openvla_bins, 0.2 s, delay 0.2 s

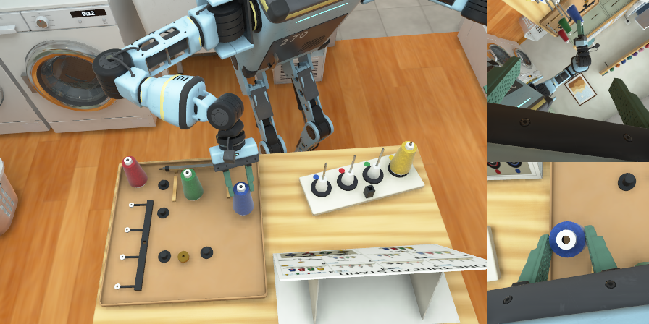R -6 67 1011, 17 88 45, -97 23 -10, 41. L 581 -169 905, -89 36 27, -24 14 -96, 110. Base. Camera 1008, -6 -56 -83

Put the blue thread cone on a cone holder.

146 104 127 128 128 128 72 128 128 128 128 128 128 255 128 128 128
